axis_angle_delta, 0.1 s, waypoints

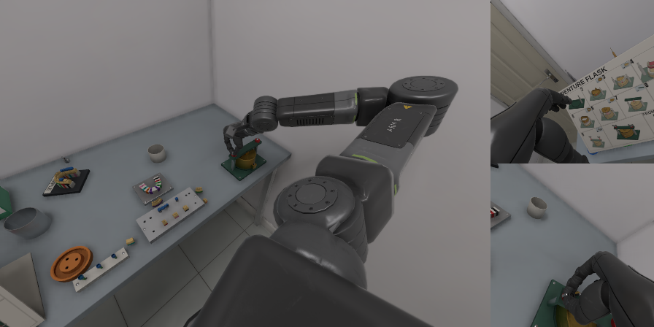R 337 -493 875, 1 1 -100, 95 -30 0, 2, tips 14 34 122, 20 45 122, 8 57 125, -10 41 58, -21 41 53. L 397 362 1065, 34 0 -94, -94 0 -34, 96, tips 15 12 123, 21 -106 124, 4 -106 125, -13 -107 122, -28 -104 102. Base. Head -60 43. Camera 82 -71 1318, 30 -63 -71, -86 -50 9

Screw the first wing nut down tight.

right position: -0.1 -0.2 -0.1; rotation: -0.12 0.19 -0.98 2.1; gripper: 0.0; thumb: 0.5 3.3 -1.6; index: -0.2 -1.3 -0.5; middle: -0.4 -2.3 -1.2; ring: 0.0 0.1 -0.1; little: 0.0 0.0 -0.1
left position: 0.0 0.0 0.0; rotation: -0.74 0.62 -0.25 0.5
base: 0.0 -0.1 0.0
